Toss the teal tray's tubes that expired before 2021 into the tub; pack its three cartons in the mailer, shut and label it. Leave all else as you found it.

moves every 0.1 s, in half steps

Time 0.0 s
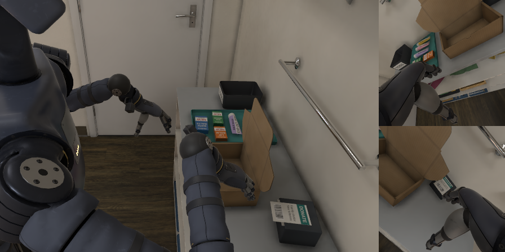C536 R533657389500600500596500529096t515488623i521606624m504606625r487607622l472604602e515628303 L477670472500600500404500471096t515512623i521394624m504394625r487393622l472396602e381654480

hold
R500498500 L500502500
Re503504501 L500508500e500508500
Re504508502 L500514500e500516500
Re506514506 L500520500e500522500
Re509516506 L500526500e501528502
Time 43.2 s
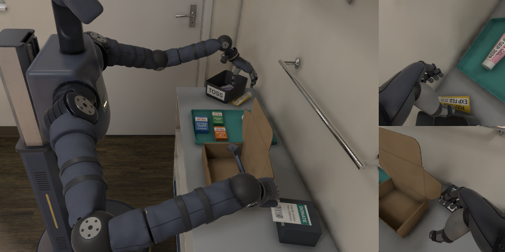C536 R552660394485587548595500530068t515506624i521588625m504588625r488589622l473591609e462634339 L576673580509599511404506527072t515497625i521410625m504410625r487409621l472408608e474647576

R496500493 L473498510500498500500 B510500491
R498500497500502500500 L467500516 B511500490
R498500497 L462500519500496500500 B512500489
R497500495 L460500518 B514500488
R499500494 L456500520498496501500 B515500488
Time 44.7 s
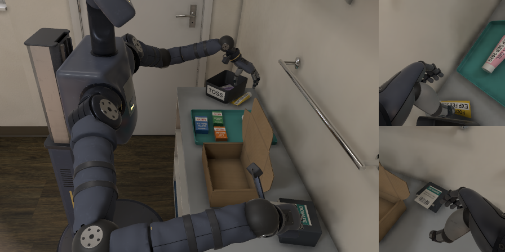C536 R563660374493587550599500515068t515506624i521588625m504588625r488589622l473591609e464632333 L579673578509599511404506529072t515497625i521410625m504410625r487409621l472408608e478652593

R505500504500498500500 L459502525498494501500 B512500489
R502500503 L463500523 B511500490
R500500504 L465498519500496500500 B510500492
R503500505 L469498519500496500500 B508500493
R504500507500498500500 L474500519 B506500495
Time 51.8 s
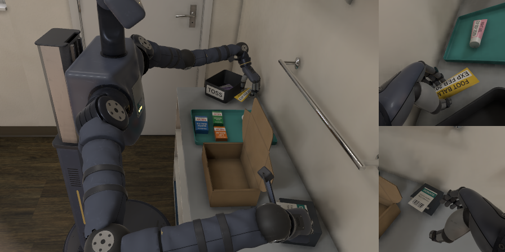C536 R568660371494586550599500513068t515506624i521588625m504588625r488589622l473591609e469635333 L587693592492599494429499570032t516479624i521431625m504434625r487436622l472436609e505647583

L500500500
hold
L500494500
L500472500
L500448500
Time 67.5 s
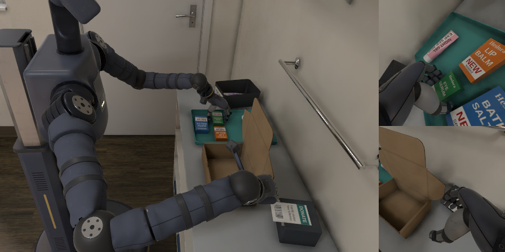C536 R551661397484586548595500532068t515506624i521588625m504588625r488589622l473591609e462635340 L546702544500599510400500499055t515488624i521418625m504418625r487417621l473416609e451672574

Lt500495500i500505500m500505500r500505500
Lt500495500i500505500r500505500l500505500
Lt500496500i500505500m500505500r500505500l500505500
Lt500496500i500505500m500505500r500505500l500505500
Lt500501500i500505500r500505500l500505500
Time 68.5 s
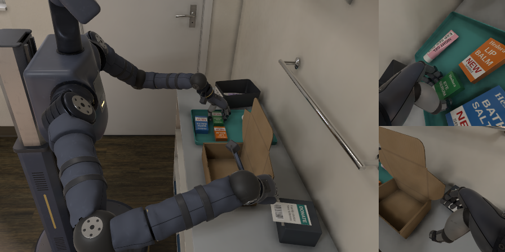C536 R551661397484586548595500532068t515506624i521588625m504588625r488589622l473591609e462635340 L546702544500599510400500499041t516480624i521425626m504425625r487425622l473427609e451672574

Lr501504499
Li499514497
L500496500
L500478500
L500458500
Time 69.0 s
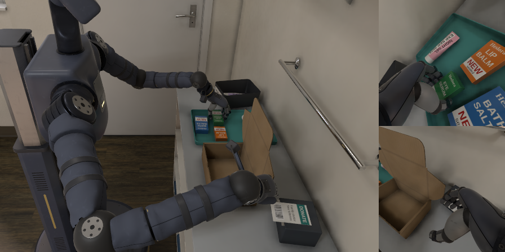C536 R551661397484586548595500532068t515506624i521588625m504588625r488589622l473591609e462635340 L546699544500599510400500499040t516481624i521425625m504425625r488426621l473430609e451671574

L500450500
L500456500
L500474500
L500490500
hold
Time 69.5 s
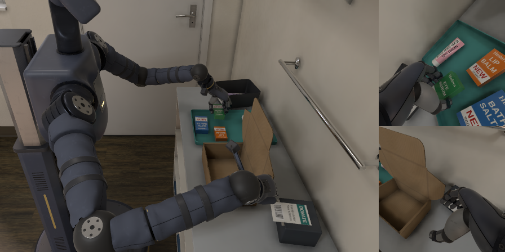C536 R551661397484586548595500532068t515506624i521588625m504588625r488589622l473591609e462635340 L546691544500599510400500499040t516481624i521425625m504425625r488426621l473430609e454669575

hold
L499482487500506500500
L496464467500514500500
L495466435500526500500t499479495
L493478405500536500500
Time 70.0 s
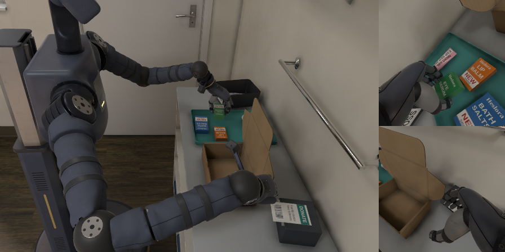C536 R551660397484586548595500532068t515506624i521588625m504588625r488589622l473591609e462635340 L545686534502599510401500513040t516481624i520426625m504425625r488426621l473430609e457667574

L492484392500542500500
L489482389500546500500
L487482388500546500500
L488478390500546500500
L488478390498546501500
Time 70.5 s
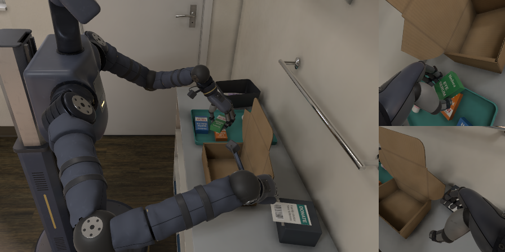C536 R551660397484586548595500532068t515506624i521588625m504588625r488589622l473591609e462635340 L542681503506599509416500554040t516481624i520426625m504425625r488426621l473430609e467667564

L489478389498546501500
L492480389500546500500
L495480390500546500500
L499484390498544501500
L504488389497544499500
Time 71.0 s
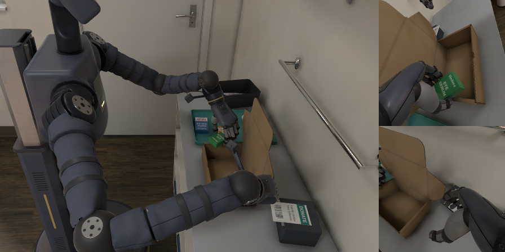C536 R551661397484587548595500532068t515506624i521588625m504588625r488589622l473591609e462635340 L541676473508599506446499584040t516481624i520426625m504425625r488426621l473430609e479662547

L511492389499546498500
L517496391500546500500
L521504390498546501500t498479495i500513498r500503499e540446421
L524516395497544499500e539430431
L521548421499532498500e525444446
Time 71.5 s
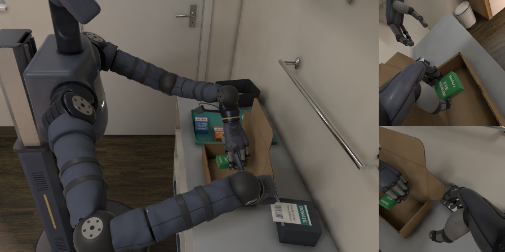C536 R551661397484586548595500532068t515506624i521588625m504588625r488589622l473591609e462635340 L546678443510599502485499599040t514481624i521426626m504425625r487425621l473430609e490649526

L514580451499520498500e510474463
L508594479497510499500e502494485
L502588496e500500500
L502570503e499502506
L500550504t500484497i500509498m500505499r500502500e499504503
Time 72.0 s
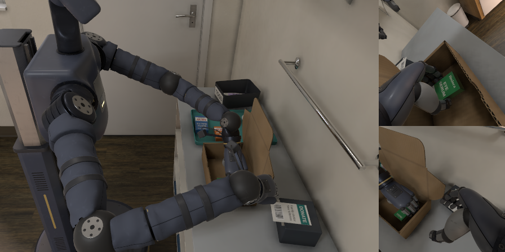C536 R551661397484586548595500532068t515506624i521588625m504588625r488589622l473591609e462635340 L548700438510599501492500600040t514481624i521426626m504425625r487425621l473430609e491646521

L499526503t500494500i500503500m500502500r500501500e498504501
Lt500501500i500499500m500499500r500499500l500499500
L500502500t500502500i500498500m500498500r500498500l500497500
Lt500502500i500497500m500496500r500496500l500496500
Lt500503500i500496500m500496500r500495500l500495500
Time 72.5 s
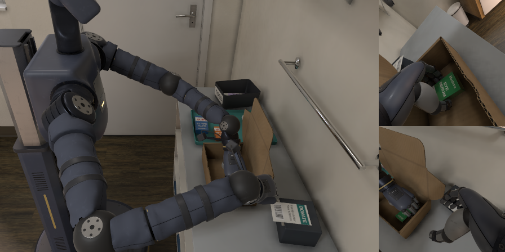C536 R551661397484586548595500532068t515506624i521588625m504588625r488589622l473591609e462635340 L548702438510599501492500600047t514484625i521423626m504422625r487422621l473427609e491646520

Lt500504500i500495500m500496500l500492500
Ll500493500
Lt501502500l500494500
Ll500496500
hold
hold
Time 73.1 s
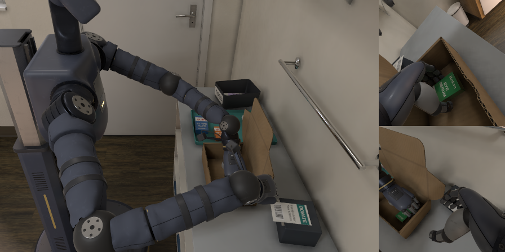C536 R551661397484586548595500532068t515506624i521588625m504588625r488589622l473591609e462635340 L548702438510599501492500600054t515488625i521419626m504419625r487419621l473416609e491646520

L498474501e510472513
L499444503e520444521
L500414504e521432522
L498402508500496500500t500504500i500496500m500496500r500495500l500496500e515438528
L497416537498478501500m500495500
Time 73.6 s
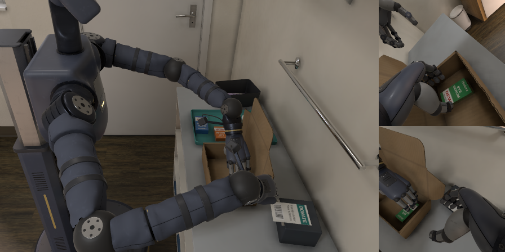C536 R551661397484586548595500532068t515506624i521588625m504588625r488589622l473591609e462635340 L547683440511599501489500599058t515489625i521417626m504417625r487417622l472414609e495633526

L494444570496460505500l500497500
L491478591493452507500l500499500
L488500597493448507500
L483508598494446506500e473490600
L481504594494446506500e467488594
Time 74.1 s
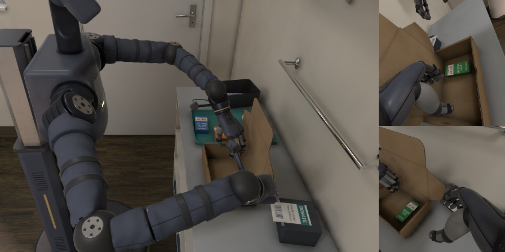C536 R551660397484586548595500532068t515506624i521588625m504588625r488589622l473591609e462635340 L544679465506600499444504583062t515492625i521415626m504414625r487414621l472412609e491628553

L479504595493446507500e461496588
L480504597493444507500e461498577
L488508597495444508500e458506569
L497510594495446508500e461512555
L505516591494446506500e463512547
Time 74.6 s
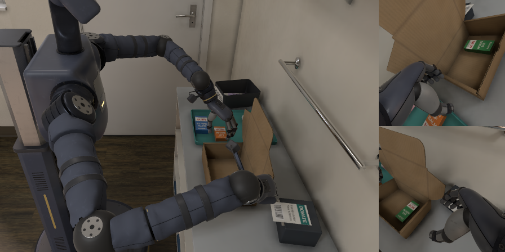C536 R551661397484586548595500532068t515506624i521588625m504588625r488589622l473591609e462635340 L541681491502600495410504544062t515492625i521415626m504414625r487414621l472412609e480629574

L512518591494446506500e466510540
L519522592494446506500e469510533
L524522587494448506500
L522520573496456505500
L518518555498468504500
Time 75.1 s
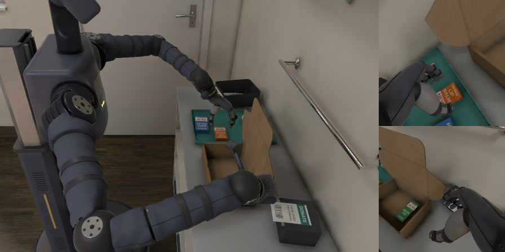C536 R551660397484586548595500532068t515506624i521588625m504588625r488589622l473591609e462635340 L546687513501599490400501499062t515492625i521415626m504414625r487414621l472412609e472632582

L511510529499482503500
hold
hold
hold
hold
hold
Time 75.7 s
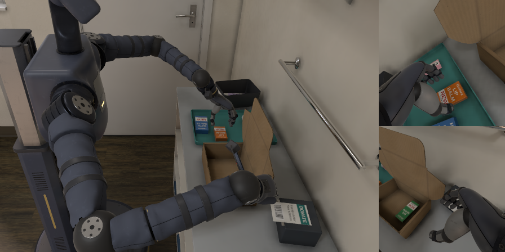C536 R551661397484586548595500532068t515506624i521588625m504588625r488589622l473591609e462635340 L547688515500599490400500494062t515492625i521415626m504414625r487414621l472412609e471632582

L498518501
L498536501
L498548501500498500500
L500550500
L500546500
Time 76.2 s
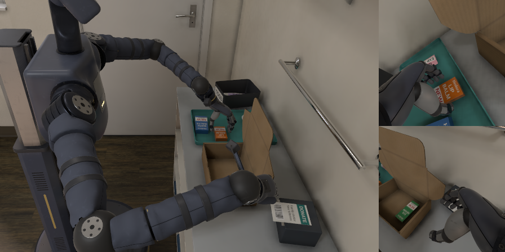C536 R551661397484586548595500532068t515506624i521588625m504588625r488589622l473591609e462635340 L547697515500599490400500494062t515492625i521415626m504414625r487414621l472412609e471637581

L498538501e500512496
L498522501
hold
L500502500
Lt500496500i500503500m500504500r500504500l500504500
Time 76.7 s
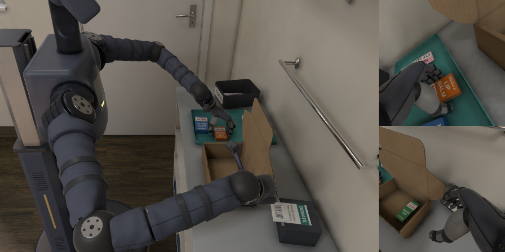C536 R551660397484586548595500532068t515506624i521588625m504588625r488589622l473591609e462635340 L547702515501599490400500494062t515492625i521415626m504415625r487414621l472412609e471639581

Lm500505500r500505500l500505500
Lt500496500i500504500r500505500l500505500
Lt500496500i500504500m500505500r500505500l500504500
Lt500496500i500504500m500505500r500505500l500505500
Lt500496500i500505500m500505500r500505500
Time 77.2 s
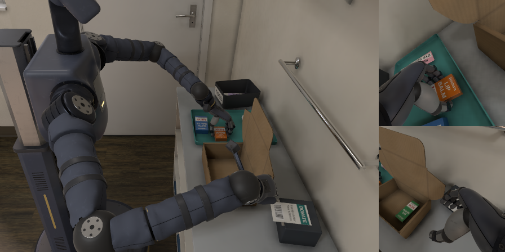C536 R551661397484586548595500532068t515506624i521588625m504588625r488589622l473591609e462635340 L547702515501599490400500494051t515486625i521421626m504419625r487422622l472421609e471639581

Lt500496500i500505500m500505500r500505500l500504500
Lt500501500i500506500m500505500r501500500l500505500
Li500501500m500505500r500499500
Lm500505500l500505500
Lm500505500l500505500
